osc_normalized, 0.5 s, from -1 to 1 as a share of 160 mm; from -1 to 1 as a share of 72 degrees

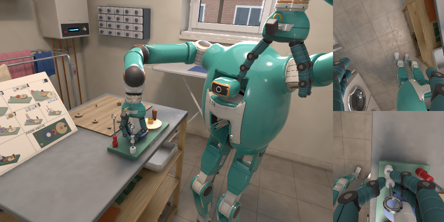R 521 -119 99, 3 -2 -100, 55 -83 3, 5, tips 0 -12 145, 12 10 147, -12 10 147. L 395 279 405, 0 0 -100, 0 -100 0, 126, tips 0 75 145, 12 -74 147, -12 -74 147. Base. Camera 899 482 540, -61 -67 -42, -76 65 5

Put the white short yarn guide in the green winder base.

[-0.002, 0.001, -0.079, -0.004, -0.005, -0.005, 1.00, 0.000, 0.000, 0.000, 0.000, 0.000, 0.000, 0.000, 0.000, 0.000, 0.000, 0.000, 0.000, 0.000, 0.000, 0.000, -1.00, 0.000, 0.000, 0.000, 0.000, 0.000, 0.000, 0.000, 0.000, 0.000, 0.000, 0.000, 0.000]
